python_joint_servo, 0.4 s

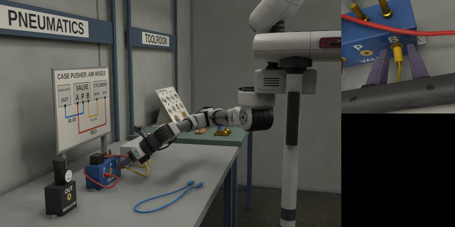R joints 54 82 -99 133 -155 81 86, 754 86 60, 81 2 -59, 0 -100 -2, 31. Torso joints 628. Base. Camera 131 1395 468, 30 -94 -14, -95 -30 -1
arm.servo_j([0.937, 1.433, -1.720, 2.326, -2.705, 1.408, 1.495])
arm.gripper.move(0.031)
torso.move(0.628)
base.move(0.000, 0.000, 0.000)

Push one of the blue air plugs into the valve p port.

arm.servo_j([0.997, 1.456, -1.634, 2.418, -2.618, 1.393, 1.408])
torso.move(0.627)
